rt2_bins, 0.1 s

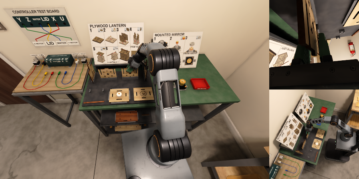R 620 71 124, 8 54 -84, -99 14 0, 20. Camera 13 152 679, 59 -12 -80, -20 -98 0

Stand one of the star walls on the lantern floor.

0 128 128 128 128 128 128 200
